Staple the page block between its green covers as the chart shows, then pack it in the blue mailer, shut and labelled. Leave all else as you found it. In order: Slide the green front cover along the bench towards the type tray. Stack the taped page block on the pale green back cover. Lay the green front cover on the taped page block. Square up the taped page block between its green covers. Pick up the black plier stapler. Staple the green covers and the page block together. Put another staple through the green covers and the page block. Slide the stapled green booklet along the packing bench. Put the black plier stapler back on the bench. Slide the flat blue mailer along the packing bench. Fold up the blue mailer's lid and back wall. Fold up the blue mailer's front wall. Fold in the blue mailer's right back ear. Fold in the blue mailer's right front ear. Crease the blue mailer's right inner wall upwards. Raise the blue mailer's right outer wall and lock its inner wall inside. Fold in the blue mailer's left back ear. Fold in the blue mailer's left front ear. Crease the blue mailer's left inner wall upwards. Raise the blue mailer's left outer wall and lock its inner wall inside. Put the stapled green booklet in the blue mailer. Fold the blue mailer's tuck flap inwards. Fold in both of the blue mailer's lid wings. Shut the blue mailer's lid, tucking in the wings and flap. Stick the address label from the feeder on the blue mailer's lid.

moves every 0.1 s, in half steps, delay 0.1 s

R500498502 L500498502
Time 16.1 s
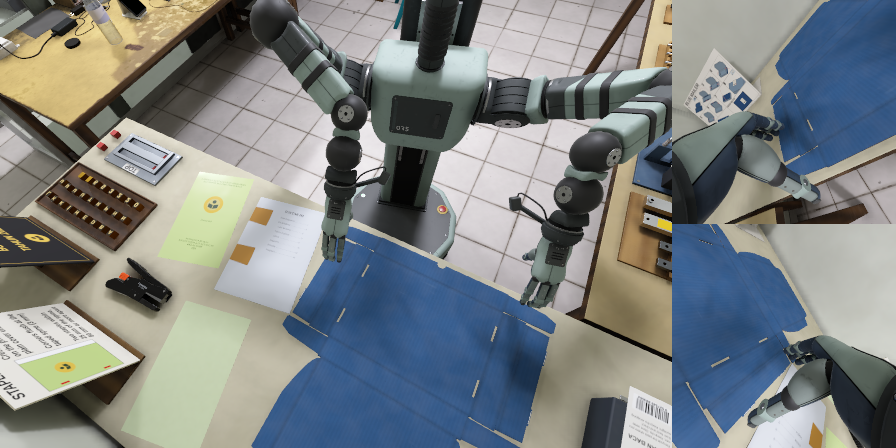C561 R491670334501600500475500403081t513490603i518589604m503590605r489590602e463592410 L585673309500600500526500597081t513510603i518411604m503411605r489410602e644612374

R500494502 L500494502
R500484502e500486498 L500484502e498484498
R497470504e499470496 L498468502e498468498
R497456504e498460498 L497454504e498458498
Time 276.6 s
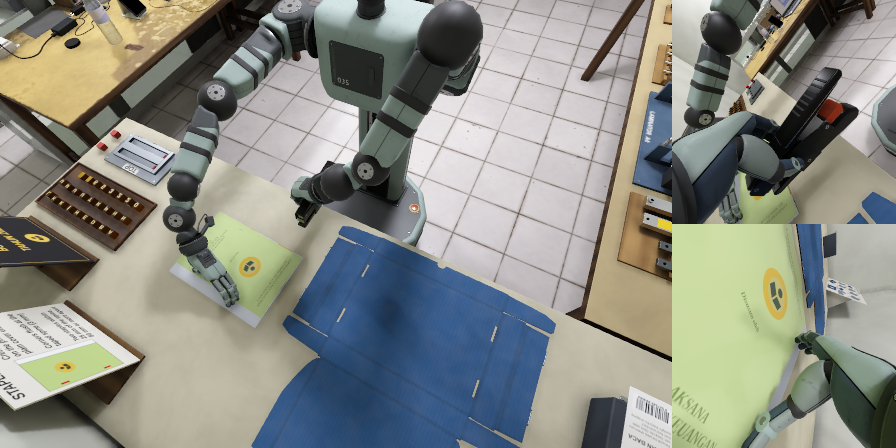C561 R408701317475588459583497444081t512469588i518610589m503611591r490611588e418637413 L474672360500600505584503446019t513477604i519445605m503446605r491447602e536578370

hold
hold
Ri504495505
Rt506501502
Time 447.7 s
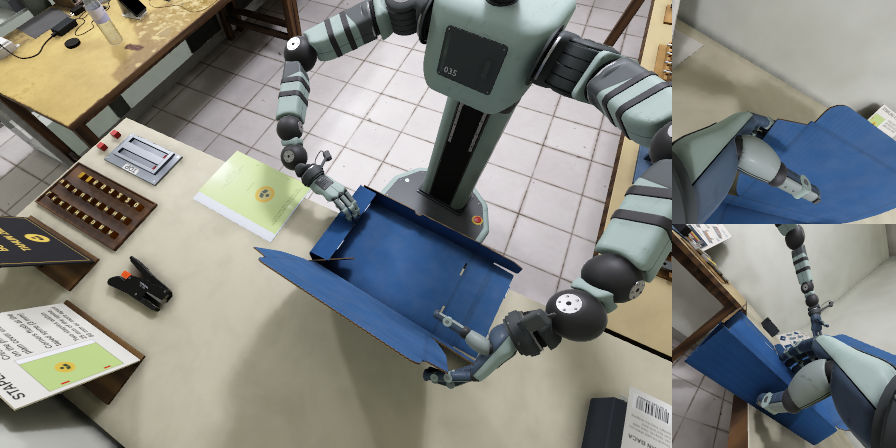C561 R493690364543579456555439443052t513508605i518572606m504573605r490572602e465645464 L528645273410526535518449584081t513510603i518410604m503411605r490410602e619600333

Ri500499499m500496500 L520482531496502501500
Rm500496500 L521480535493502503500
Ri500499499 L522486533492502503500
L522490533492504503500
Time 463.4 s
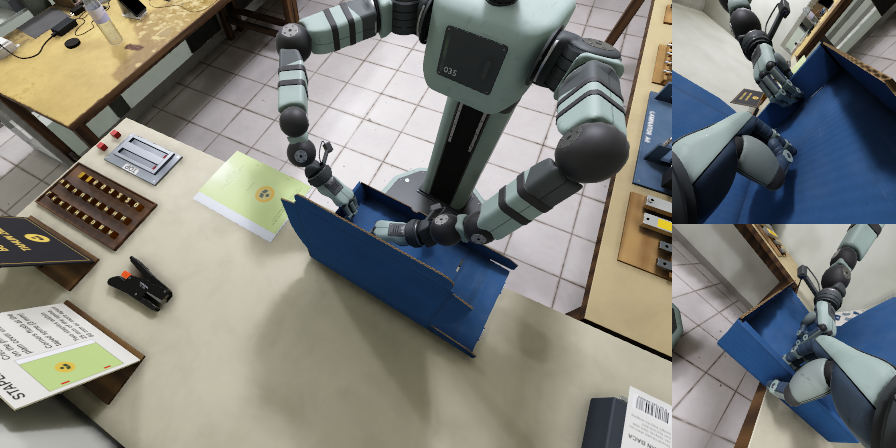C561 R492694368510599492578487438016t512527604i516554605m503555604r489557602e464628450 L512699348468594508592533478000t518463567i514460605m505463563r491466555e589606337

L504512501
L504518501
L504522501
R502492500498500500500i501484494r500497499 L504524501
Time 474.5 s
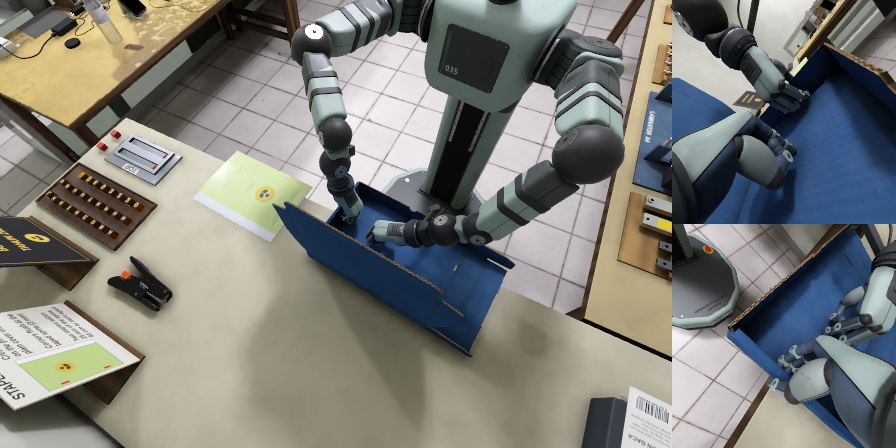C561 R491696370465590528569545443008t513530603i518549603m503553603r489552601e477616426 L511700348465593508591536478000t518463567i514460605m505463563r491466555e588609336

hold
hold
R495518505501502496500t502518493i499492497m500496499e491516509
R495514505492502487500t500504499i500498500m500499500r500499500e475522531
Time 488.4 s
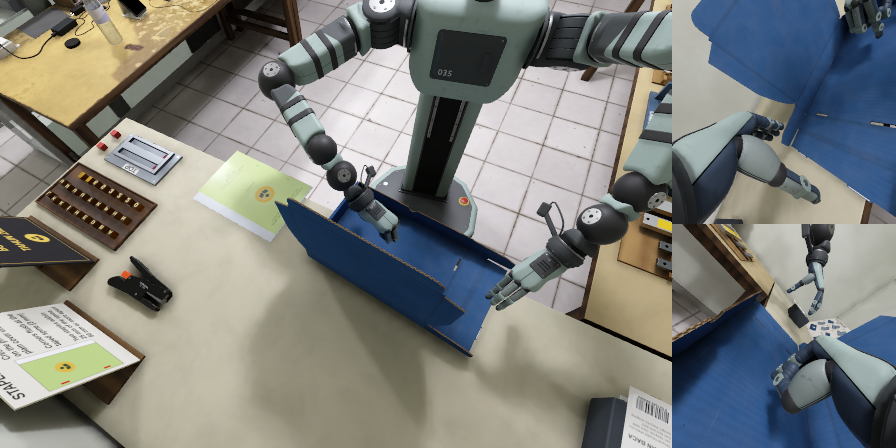C561 R520690343524595478569468435000t519537568i515539604m505536563r492534555e454636426 L574675304487599492583515553081t512510603i517411604m503411606r490410602e631584362

R502538502t499501500 L438520412
R502518502 L436520412
L453516433498498500500
L478506469
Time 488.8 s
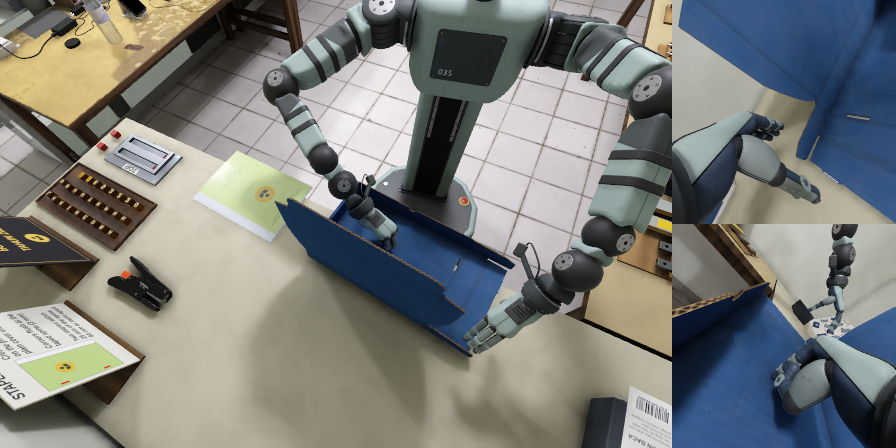C561 R520698343524594477568467435000t518537568i515539604m505536563r492534555e455641426 L558681283488599493583514554081t512510603i517411604m503411606r490410602e614604353

L497498495498498500500
hold
Ri500502501
R502504502
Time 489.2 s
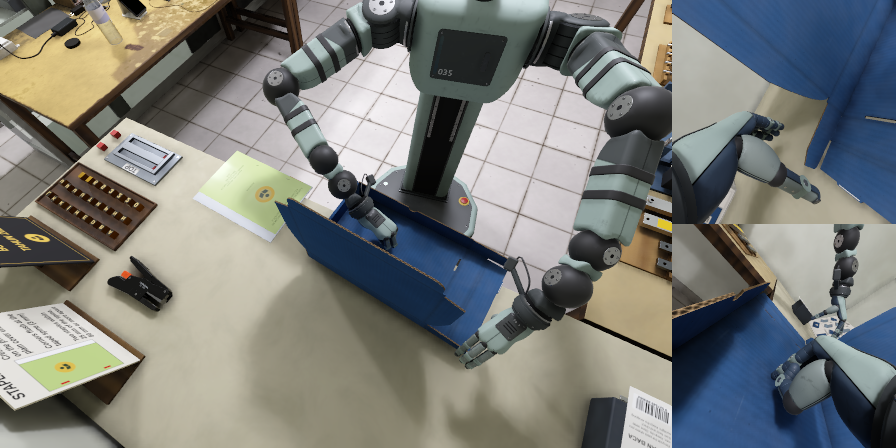C561 R520698343524594477568467435000t518537568i515540604m505536563r492534555e455641426 L557681281489599492582514555081t512510603i517411604m503411606r490410602e613605353

R502510502
R502516502
R502522502i499502501
R501524504 L502500500
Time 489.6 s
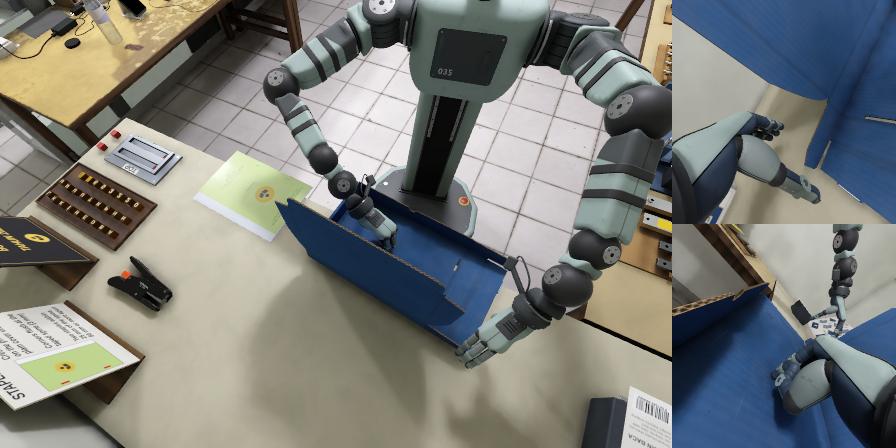C561 R520698343524594476568466435000t518537568i515539604m505536563r492534555e455641426 L557681281489599492582514555081t512510603i517411604m503411606r490410602e613605353

Ri499504501
R499524504
hold
Ri499503501
R499526504 L502516500
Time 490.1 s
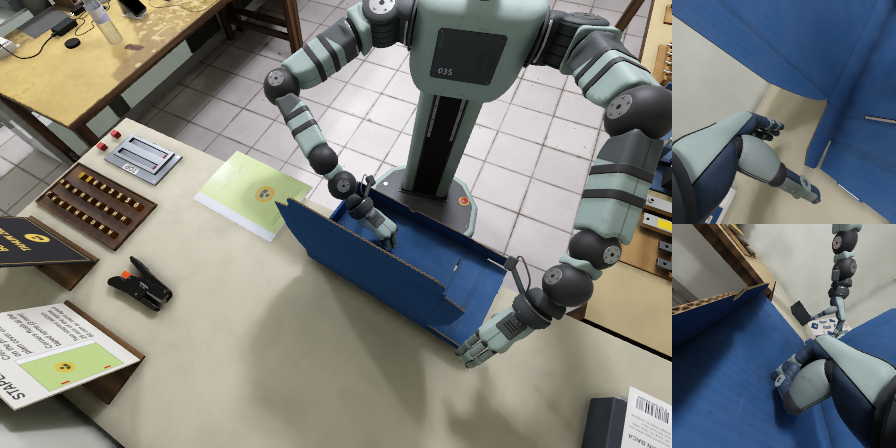C561 R520698343525594476568466436000t518537567i515538604m505536563r492534555e455641426 L557681281489599492582514555081t512510603i517411604m503411606r490410602e613605353

R499530504 L502544500
R499532504i499505501 L502564502
R499534504 L502570502
R499536504 L514552512500504500500
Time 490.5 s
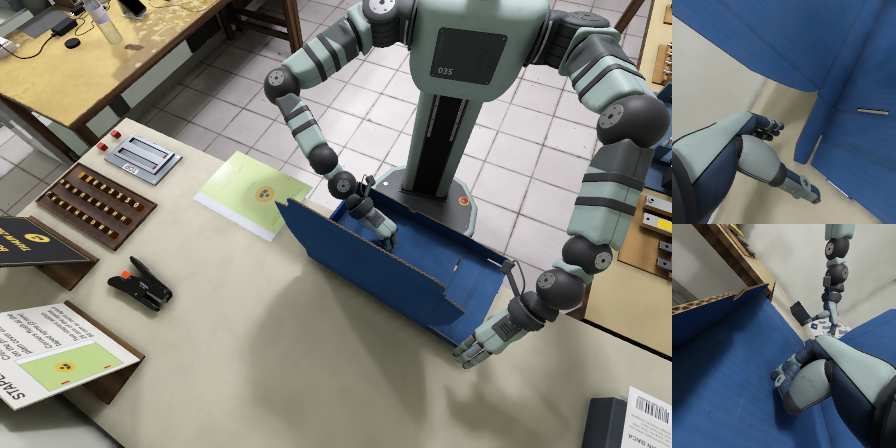C561 R520698343525594476568465436000t518537567i515538604m505536563r492534555e455641426 L557689281489599492582514555081t512510603i517411604m503411606r490410602e612611352

L536522533500512500500
L545498553500520500500
L537494566500530500500
Ri499507502 L515494569500534500500
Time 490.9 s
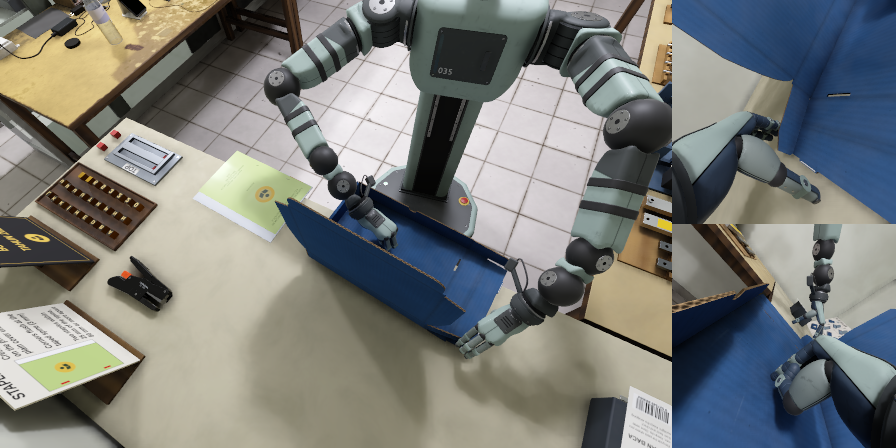C561 R520698343525594475568465436000t518537567i515537604m505536563r492534555e455641426 L563695288488599493587514548081t512510603i517410604m503411606r490410602e617610352

R499538504 L490496569502536500500
L471496561502534500500i501501500
R499538506i498508502 L457498550502532498500
L445500535502528498500i501500500
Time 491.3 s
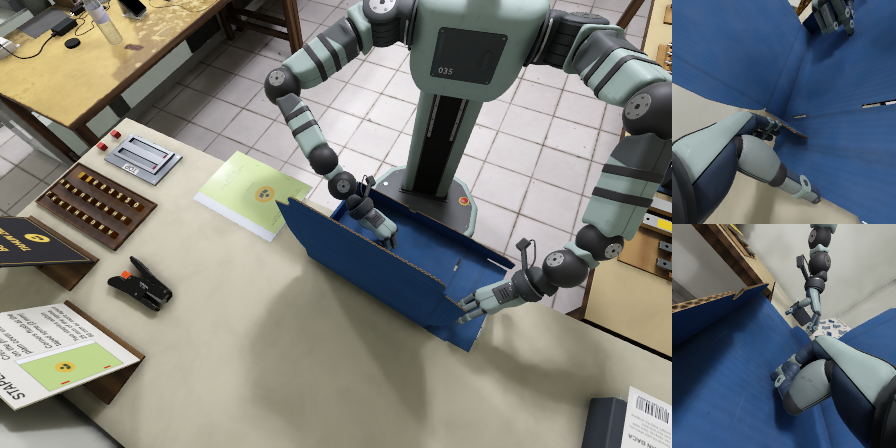C561 R520698343525594475568465436000t517537567i515537604m505536563r492534555e455642426 L561693304486599496597514522081t512511603i517412604m503411606r490410602e618604353

Ri498509502 L434502523502526500500
L428504508500526500500
Ri498510502 L430506492500524500500i500499500
L447504487500518500500
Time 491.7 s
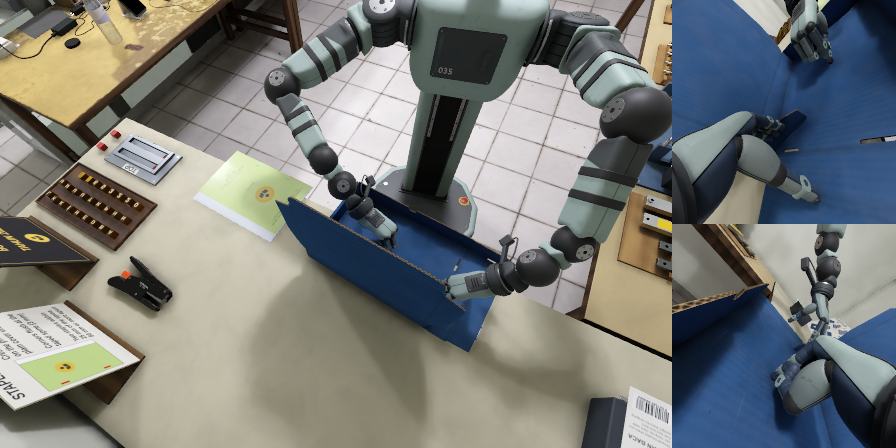C561 R520698343525594475568465436000t517537567i515538604m505536563r492534555e455642426 L549694309486599499599514504081t512511603i518411604m503411606r490410602e611608353

Ri498510502 L475502492
Ri498511502
hold
Ri498511503
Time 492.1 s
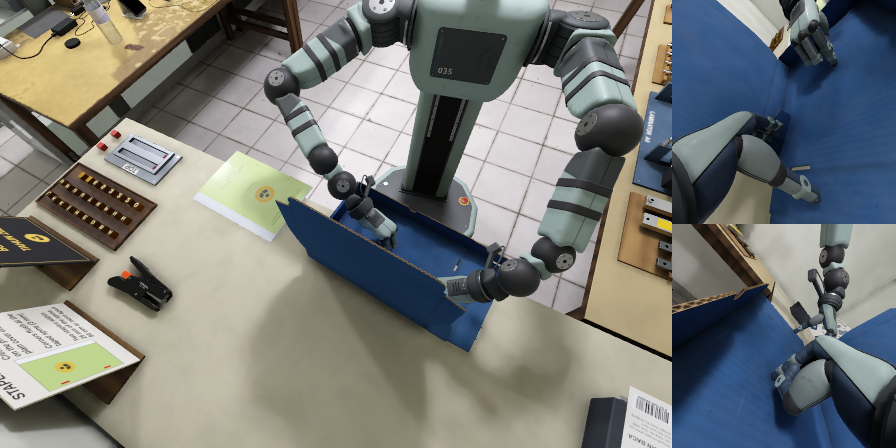C561 R520698343525594475568465436000t517537567i515538604m505536563r492534555e455641426 L542694308486599500599514496081t512511603i518411604m503411606r490411602e606614352

Ri498512503 Lr499499499
Ri498513503
hold
Ri498512502 Lr500498500
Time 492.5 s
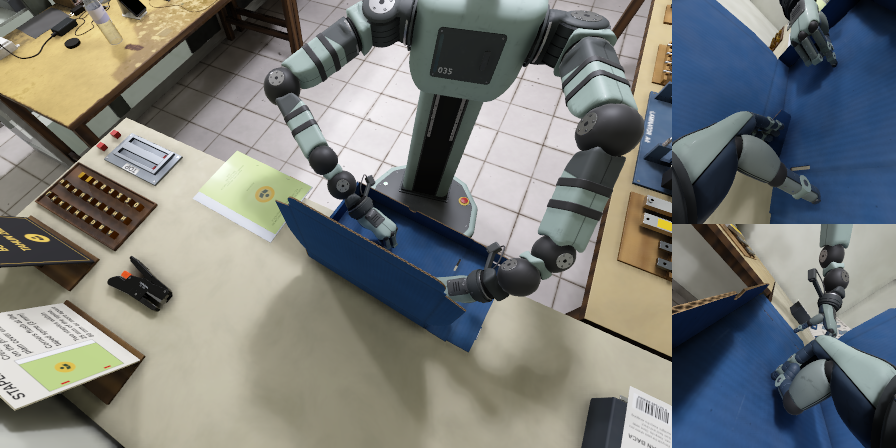C561 R520698343525594475568465436000t518537567i515539604m505536563r492534555e455641426 L542694308486599500599514496081t512511603i518411604m503411606r489410602e606614352

Ri497513502
L501502496
Ri497514502 L501504492
L501504492
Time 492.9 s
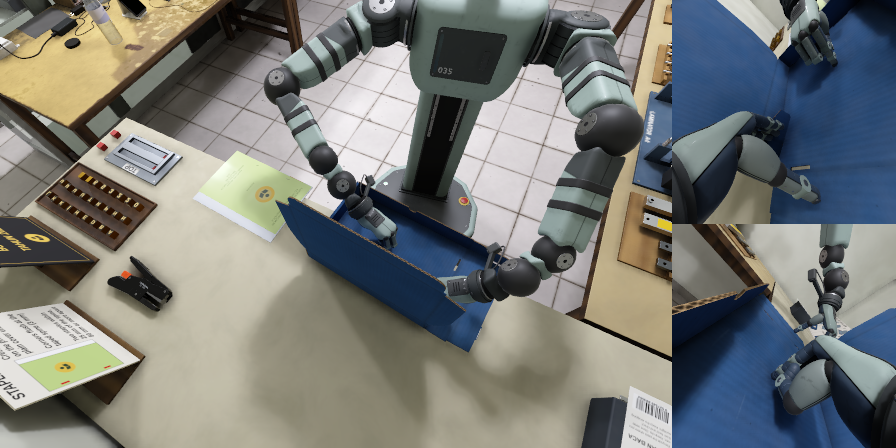C561 R520698343525594475568465436000t518537567i515539604m505536563r492534555e455641426 L542694307486599500599514496081t512511603i518411604m503411606r490409602e606614352

Ri497515503 L503504494r499500500
hold
Lr499501500
Lr500501500
L516494498500496500500
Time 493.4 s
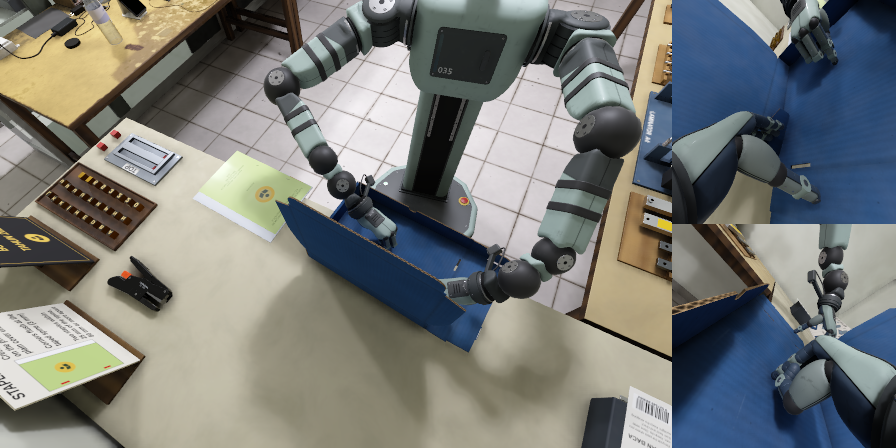C561 R520698343525594475568465436000t518537567i515540604m505536563r492534555e455641426 L542694307486599500599514496081t512511603i518411604m503411606r489409602e606616352

L554474504500482500500
L576454507502474502500e559410508
L560444504502480502500e553424513
L535446497502490500500e532446515
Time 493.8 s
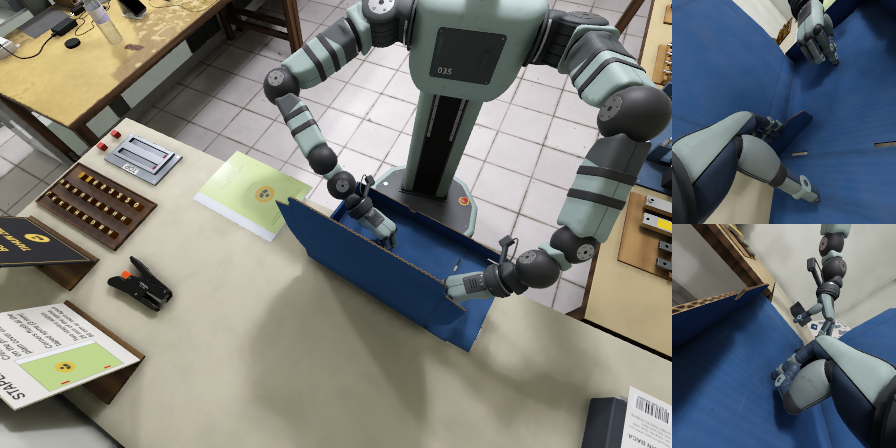C561 R520698343525594475568465436000t518537567i515540604m505536563r492534555e455642426 L551689308486599498599514507081t512511603i518411604m503411606r489410602e613604353

L521444491500494498500e520454515
L530454500
L553480528501506496500
L574500547501514494500
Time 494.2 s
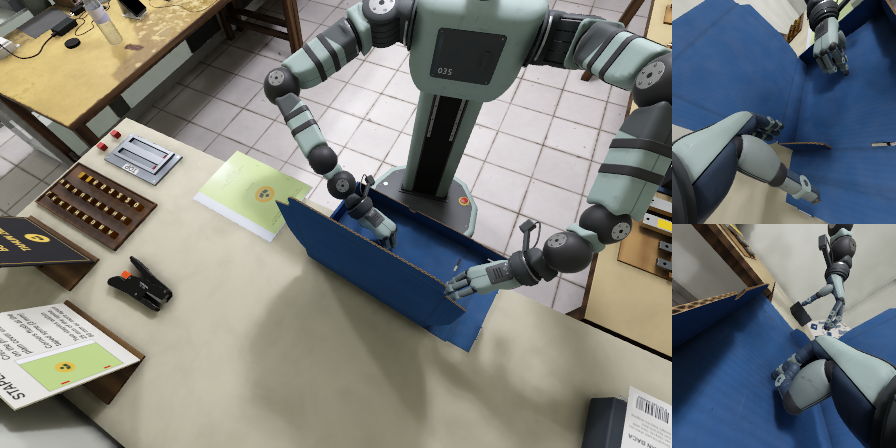C561 R520698343525594475568465436000t518537567i514540604m505536563r492534555e455642426 L558677308486599497598514513081t512511603i518411604m503411606r489410602e619593356

L583508556501516492500
L583508558501516492500
L581508558501518492500
L579510556501518492500
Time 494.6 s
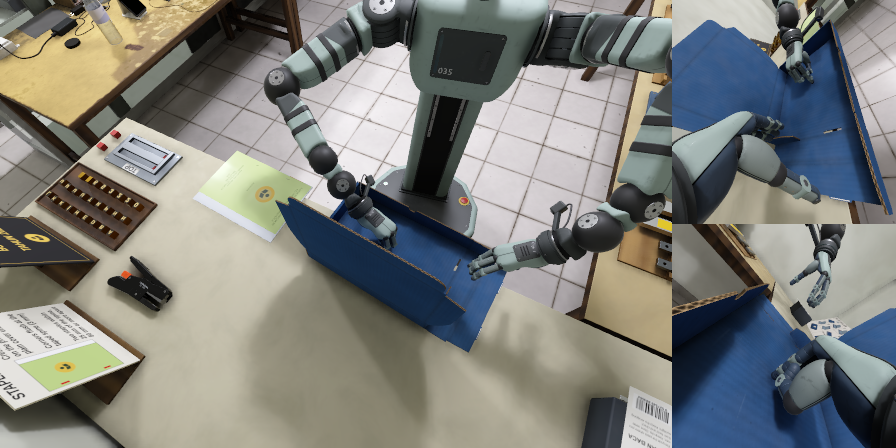C561 R520698343525594475568465436000t518537567i514540604m505536563r492534555e455642426 L575677320491600498600509503081t512511603i518411604m503411606r489410602e627585361

L581510556501518492500
L581510556503516492500
L581508556503516490500
L568518546501514492500
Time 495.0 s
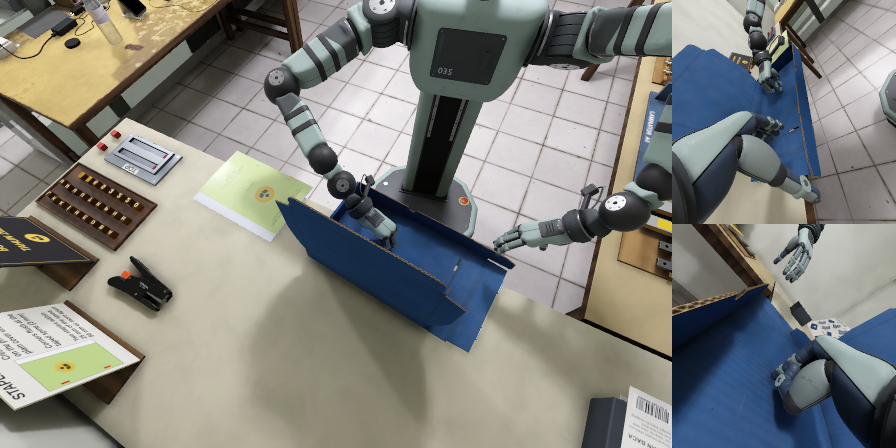C561 R520698343525594475568465436000t518537567i515540604m505536563r492534555e455642426 L594679334497600500599503489081t512511603i518411604m503411606r489410602e634577368

L537544523501508496500
L510566501
L499572492
L493560481
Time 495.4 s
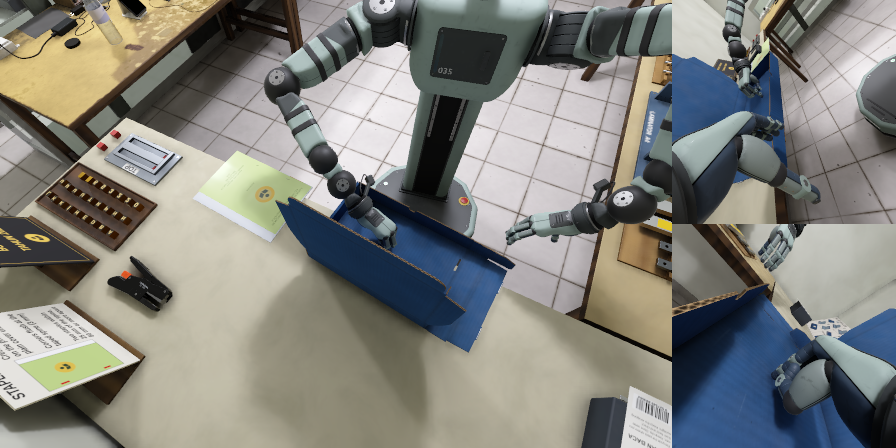C561 R520698343525594475568465436000t518537567i514540605m505536563r492534555e455642426 L601687339500600500599500484081t512511603i518411604m503411606r489410602e635581365

L478532456
L460510438
L440500439
L424500451
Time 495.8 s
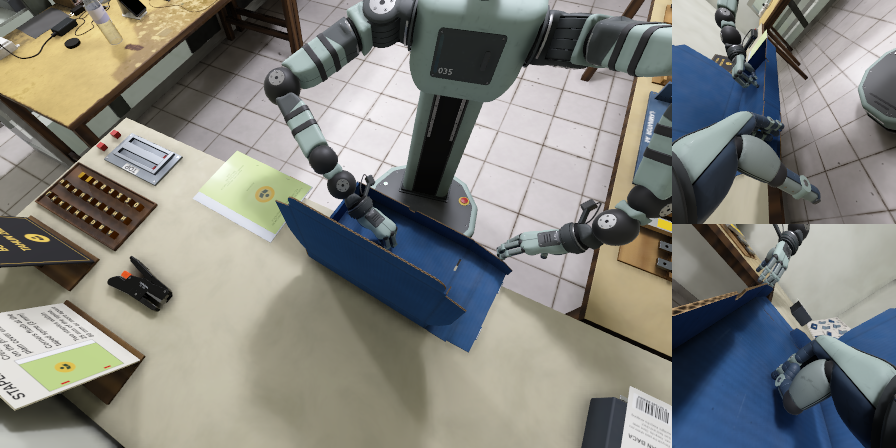C561 R520698343525594475568465436000t518537567i514540604m505536563r492534555e455642426 L596694332500600500599500483081t512511603i518411604m503411606r490410602e632590359

L417500472
L416500492
L419500513
L431502531m500499499
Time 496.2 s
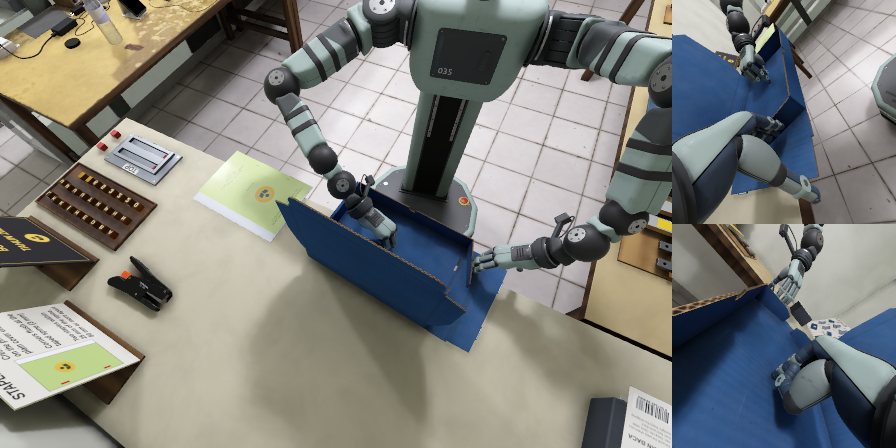C561 R520698343525594475568465436000t518537567i514540604m505536563r492534555e455642426 L579694326500600500599500483081t512511603i518411604m503411606r489410602e623593357

L443502544
L456502554
L468502566e482476512
L481502562
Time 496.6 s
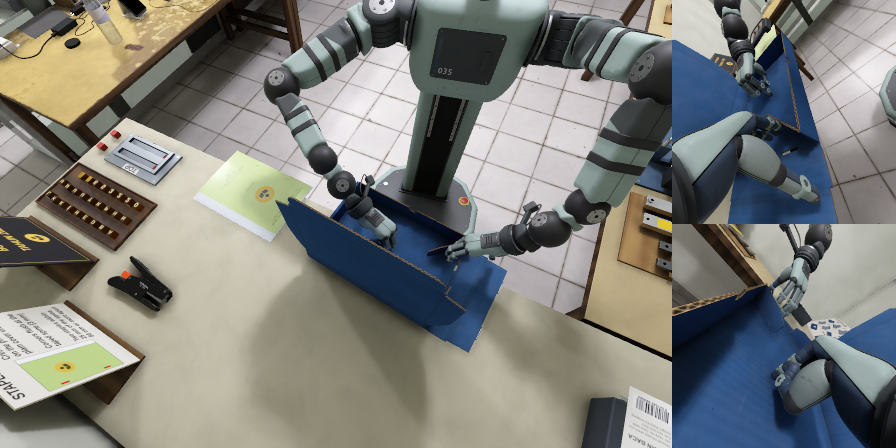C561 R520698343525594475568465436000t518537567i514540604m505536563r492534555e455642426 L566694335500600500599500484081t512511603i518411604m503410605r489410602e615590358

L493502533
L499502508
hold
hold
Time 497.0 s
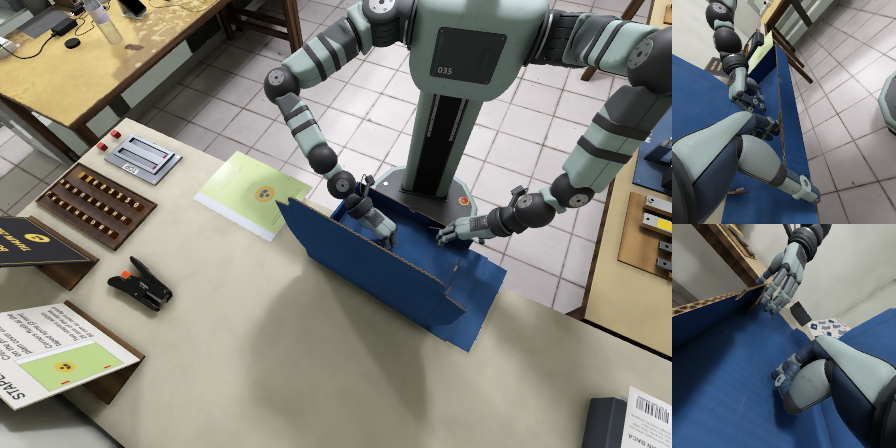C561 R520698343525594475568465436000t518537567i514540604m505536563r492534555e455642426 L564694344500600500599500484081t512511603i518411604m503410605r489410602e613587360

hold
L510492475
L517482452
L520478444
R502530500 L520476446
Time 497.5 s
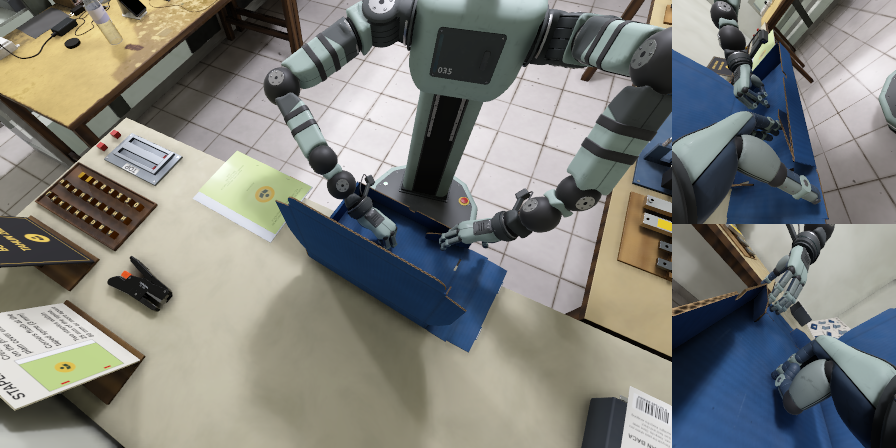C561 R520698343525594475568465436000t518537567i514540605m505536563r492534555e455642426 L565692339500600500599500484081t512511603i518411604m503410605r489410602e615587359

R502496500 L520464460
R502456500 L520450475
R505414497i498510501e490464503 L518442484
R503404505i501495499 L517442492
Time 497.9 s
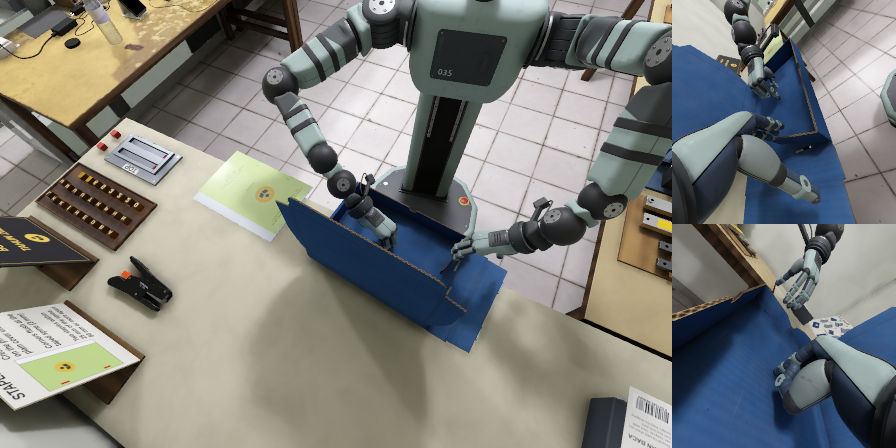C561 R520695343524594478568467435000t518537568i513549607m505536563r492534555e455639426 L569685330500600500599500484081t512511603i518411604m503410605r489410602e619584361

R501436506i501492498 L512462498
Ri501492498
hold
hold
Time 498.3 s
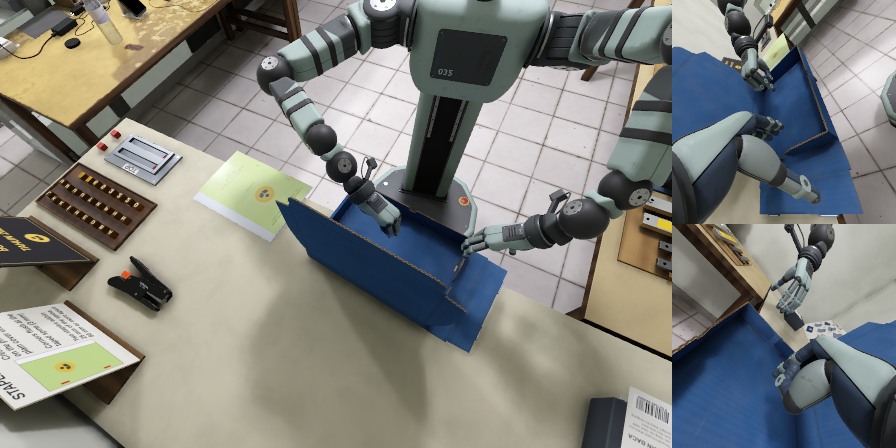C561 R520681344524595478569467435000t518537568i514542605m505536563r492534555e453633427 L571677328500600500599500484081t512511603i518411604m503410605r489410602e621580364

R502500502
Ri500499500
L501498506
L501498508
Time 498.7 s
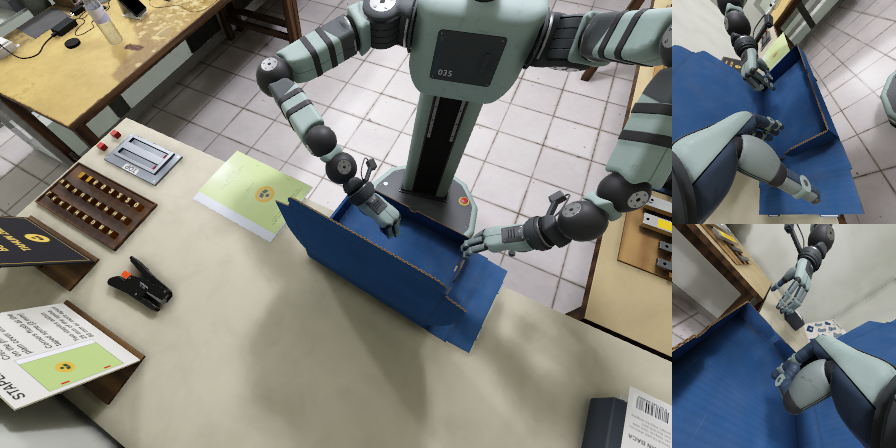C561 R520682343524595478569468435000t518537568i514541605m505536563r492534555e453633427 L571677328500600500599500484081t512511603i518411604m503410605r489410602e621580364

L501498508
hold
hold
hold
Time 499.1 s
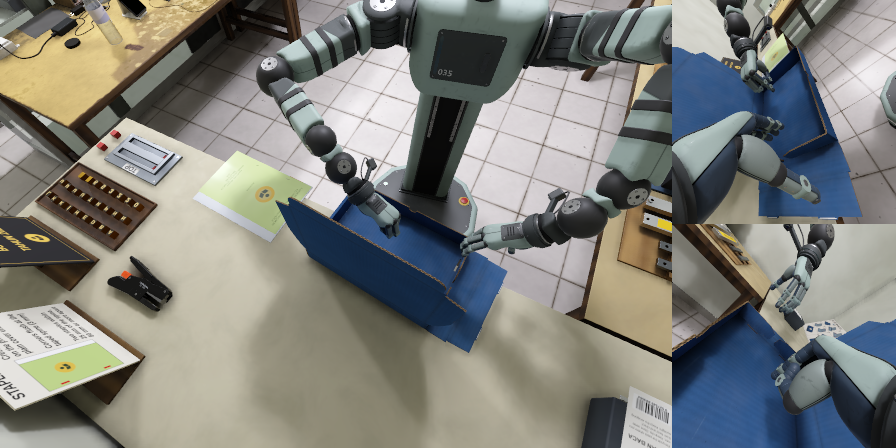C561 R520682343524595478569467435000t518537568i514540605m505536563r492534555e453633427 L571677329500600500599500484081t512511603i518411604m503410605r489410602e621579364

Rt500500502i500503501
Rt499497517i499514503m500501511r500499505
Rt497481533i500530503m498514530r499503525
Rt496462533i501539500m498534539r498527544
Rt497459519i503536497m499546529r498552539
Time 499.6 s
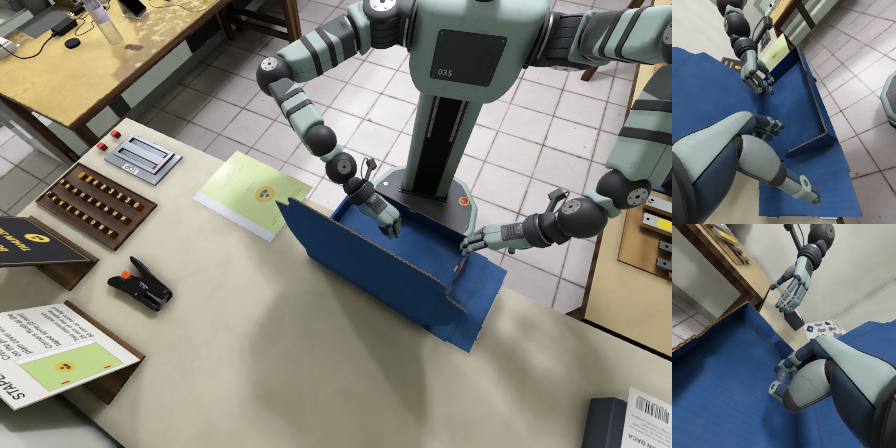C561 R520682343524595478569467435009t516529593i514558608m504542585r491533572e453633427 L571677329500600500599500484081t512511603i518411604m503410605r489410602e621579364

Rt498470504i504524496m500536512r499551520
Rt499485498
Rt500493498m500511499r500513498
hold
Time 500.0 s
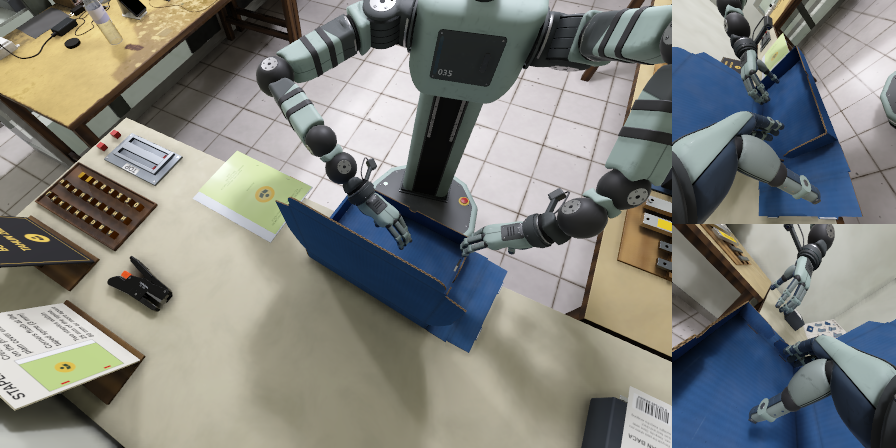C561 R520682343524595478569467435081t513491604i518588604m503586605r490588603e453633427 L571677329500600500599500484081t512511603i518411604m503410605r489410602e621579364

Rm500504500
Rt500499500
hold
hold
R527494469507500507500 L510502503495488509500
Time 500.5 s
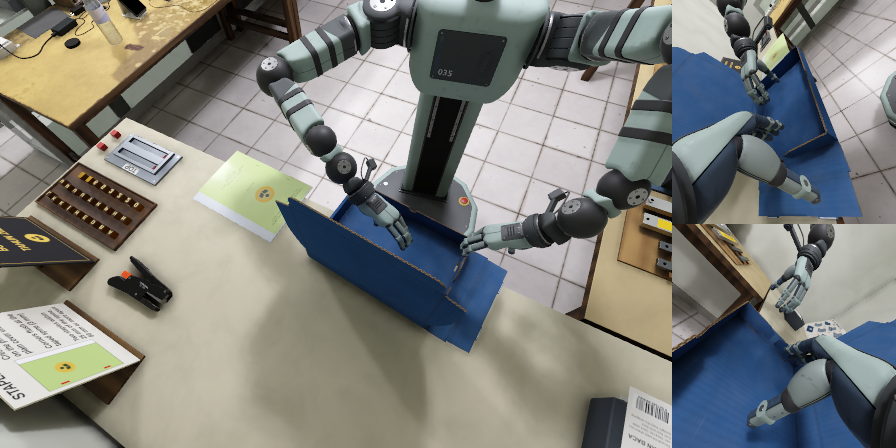C561 R520682343524595478569467435081t513489603i518589604m503590605r490590602e453633427 L571677329500600500599500484081t512511603i518411604m503410605r489410602e621579364

R551488439512498516500 L518504504491478521500
R565486424515494520500 L526504504490472527500
R563488426515494520500 L526506504490472527500
R561486428515496520500e603464399 L522506505488472525500
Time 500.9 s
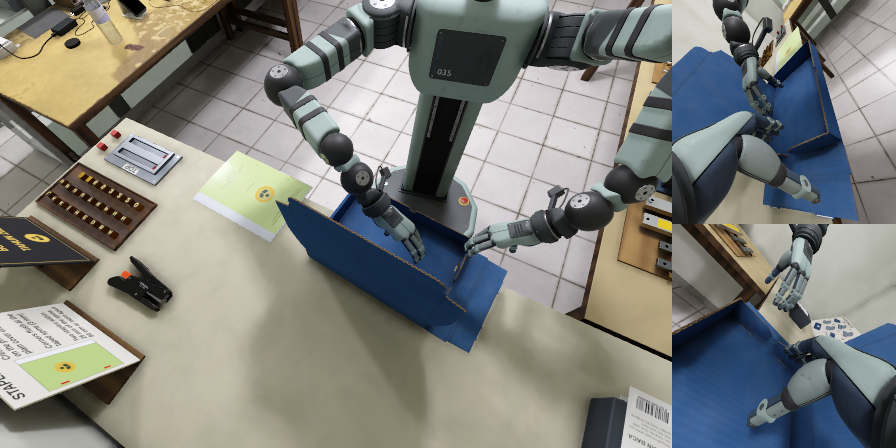C561 R528680333516598486572479434081t513489603i518589604m503590605r490590602e463629411 L573677329488599494599512497081t512511603i518411604m503410605r489410602e629579365

R558486429516496518500 L519504507488474525500
R554488433516496516500 L519502507491474523500
R553490437514496516500 L517504506491476521500
R536510459508498513500e615480460 L517506508491476521500
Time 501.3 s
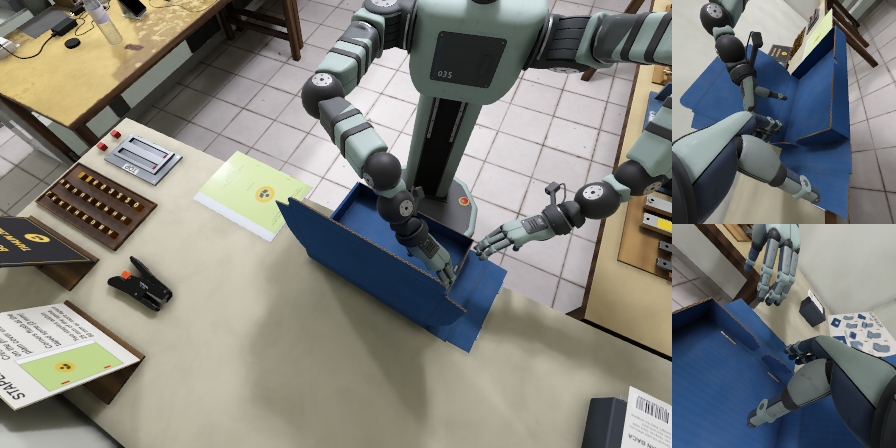C561 R541678318503600499576497436081t513489603i518589604m503590605r490590602e487620391 L577678330473595483594530515081t512511603i518411604m503410605r489410602e641583366

R514534484 L517506508488474525500
R498554500 L515506508488474525500
R493560503 L513506508488474525500
R495560503 L515504508488472525500
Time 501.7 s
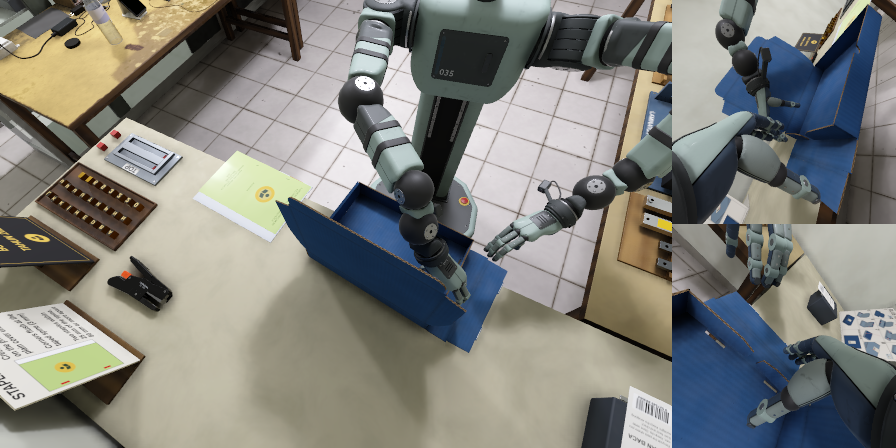C561 R546685312497600503577504437081t513489603i518589604m503590605r490590602e502620386 L581679330461587470583547529081t512511603i518411604m503410605r489410602e652592365

R501558504 L519506507488472525500
R501542504 L519506507488474525500
L517506506488474525500
L515506508490472525500e527594508
